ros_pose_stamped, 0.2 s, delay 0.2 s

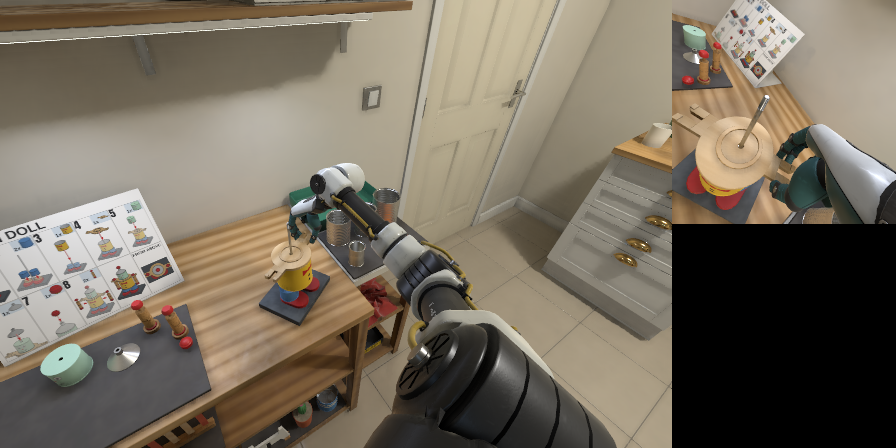R 505 -501 948, -4 10 -99, 97 23 -1, 28, tips 15 24 124, 24 68 125, 6 68 125, -10 43 56, -22 42 51. Base. Head -51 39. Camera 51 -73 1510, 48 -60 -64, -78 -63 1
pose: {position: {x: 0.5047, y: -0.5013, z: 0.9477}, orientation: {x: -0.619, y: -0.784, z: -0.029, w: 0.046}}
gripper: {position: 0.0282}
thumb: {thumb_x: 0.0154, thumb_y: 0.0244, thumb_z: 0.1240}
index: {index_x: 0.0238, index_y: 0.0676, index_z: 0.1254}
middle: {middle_x: 0.0060, middle_y: 0.0675, middle_z: 0.1247}
ring: {ring_x: -0.0100, ring_y: 0.0431, ring_z: 0.0557}
little: {little_x: -0.0218, little_y: 0.0415, little_z: 0.0508}
base: {forward: 0.0000, left: 0.0000, turn_left: 0.000}
head: {pan: -0.890, tilt: 0.682}

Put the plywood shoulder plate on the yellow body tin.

pose: {position: {x: 0.5045, y: -0.5013, z: 0.9479}, orientation: {x: -0.619, y: -0.784, z: -0.030, w: 0.046}}
gripper: {position: 0.0386}
thumb: {thumb_x: 0.0155, thumb_y: 0.0165, thumb_z: 0.1243}
index: {index_x: 0.0239, index_y: 0.0757, index_z: 0.1256}
middle: {middle_x: 0.0061, middle_y: 0.0755, middle_z: 0.1249}
ring: {ring_x: -0.0101, ring_y: 0.0427, ring_z: 0.0566}
little: {little_x: -0.0212, little_y: 0.0411, little_z: 0.0516}
